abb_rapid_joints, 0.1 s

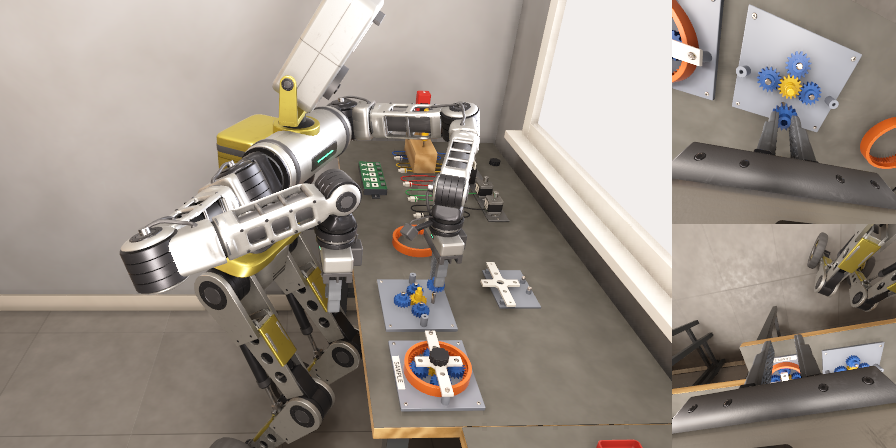R joints 121 83 -100 132 -73 103 19, 290 -310 161, 0 0 -100, -53 84 0, 30. L joints 99 7 -99 90 -81 82 -63, 408 -39 74, 0 1 -100, -58 81 0, 16. Torso joints 321. Base. Camera 618 -1016 773, -36 78 -51, 90 44 4
T_ROB_R: MoveAbsJ [120.9,83.0,-99.8,132.4,-72.8,102.9,18.7], vmax, fine, tool0;
T_ROB_R: g_MoveTo 29.6;
T_ROB_L: MoveAbsJ [99.4,7.2,-99.4,89.9,-80.9,82.2,-63.1], vmax, fine, tool0;
T_ROB_L: g_MoveTo 16.4;
Set_torso [320.9];
Set_base [0.0,0.0,0.0];

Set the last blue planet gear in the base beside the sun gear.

T_ROB_R: MoveAbsJ [120.9,83.0,-99.8,132.4,-72.8,102.8,18.7], vmax, fine, tool0;
T_ROB_L: MoveAbsJ [98.6,6.6,-99.7,89.8,-81.7,81.2,-62.6], vmax, fine, tool0;
T_ROB_L: g_MoveTo 0.1;
Set_base [-0.1,0.0,0.0];
